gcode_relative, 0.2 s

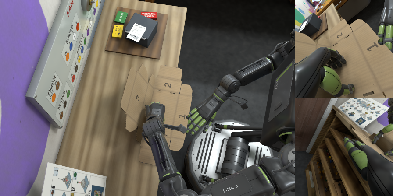R 267 21 728, 11 36 -93, 48 80 37, 30, tips 55 104 74, 27 144 97, 4 153 102, -17 145 97, -39 122 85. L 451 88 817, 0 0 -100, -21 98 0, 55, tips 16 -11 124, 21 -82 125, 4 -81 125, -12 -83 122, -28 -84 109. Base. Camera 378 484 1973, 12 -38 -92, -95 -31 1

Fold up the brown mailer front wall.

T1 G91 G1 X3.1 Y0.2 Z18.7 A-0.7 B0.3 C0.1 S29.2
T2 G91 G1 X-0.2 Y-0.4 Z-0.2 A0.0 B0.0 C0.0 S56.0
T2 M100 (middle) 0.0 -1.1 0.0
